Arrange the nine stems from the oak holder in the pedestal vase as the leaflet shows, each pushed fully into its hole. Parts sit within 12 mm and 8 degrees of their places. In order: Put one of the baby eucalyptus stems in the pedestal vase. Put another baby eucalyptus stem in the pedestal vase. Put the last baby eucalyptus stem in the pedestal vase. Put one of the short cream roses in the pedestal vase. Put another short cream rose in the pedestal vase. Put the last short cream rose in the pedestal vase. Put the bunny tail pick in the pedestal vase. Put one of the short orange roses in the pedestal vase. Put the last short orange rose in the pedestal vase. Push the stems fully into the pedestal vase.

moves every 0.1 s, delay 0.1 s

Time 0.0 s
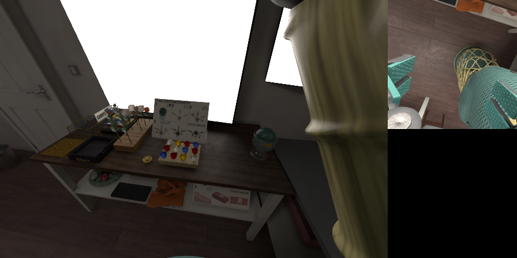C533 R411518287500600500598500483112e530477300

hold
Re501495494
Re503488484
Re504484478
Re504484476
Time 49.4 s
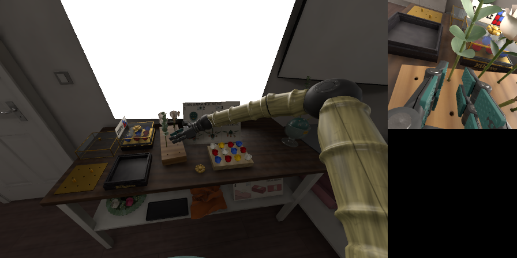C533 R470623411414551503503498600026e597534338

R482513502
R474518501
R473517500
R479512500500500500500
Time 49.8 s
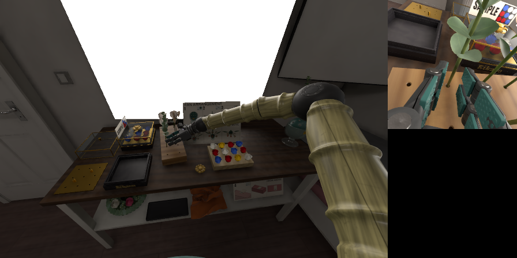C533 R462629411414552503502499600026e591537341

R486508500
R493503499
R498501499
hold
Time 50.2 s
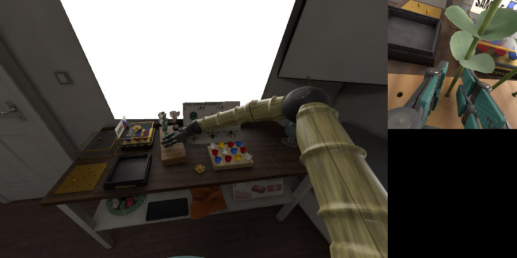C533 R457632411414552503502499600026e586541344

R500500500500500500474
hold
hold
hold
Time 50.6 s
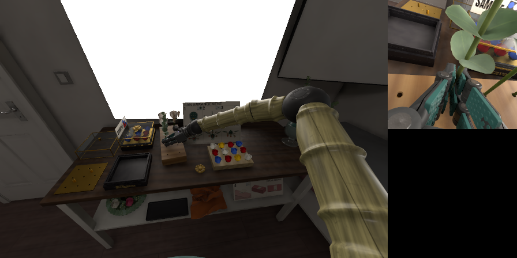C533 R457632412414552503502499600004e586541344

R500498500
R500490500
R500479500
R500471499e497476492
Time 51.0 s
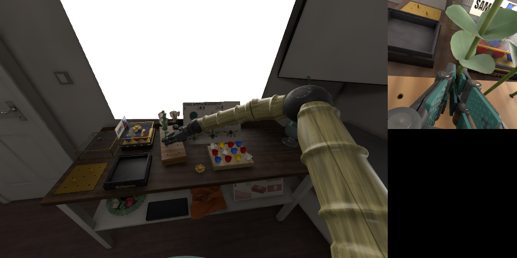C534 R457629412414551503502499600004e586540343

R500469499
R500480499
R500493500
hold
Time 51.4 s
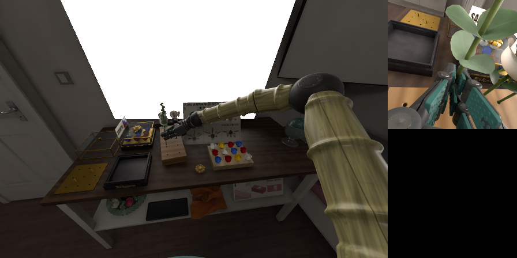C533 R457619412415552503502499600004e585530341

hold
hold
hold
R504491500501502500500
R510481500503505499500
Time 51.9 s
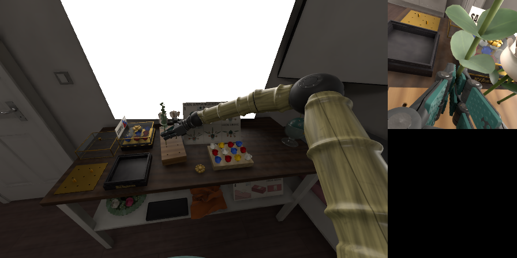C533 R457619412414552503502499600004e585531340

R518474501505509499500
R524473502507513499500
R530474503509515498500
R534475504509516498500
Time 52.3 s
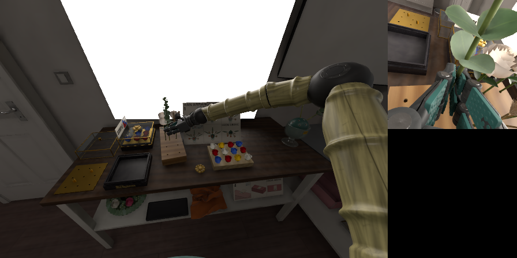C533 R464609412416552518516491598004e594522334

R536477505509516498500
R537481506509516498500
R539484506510516498500
R541485506510516498500
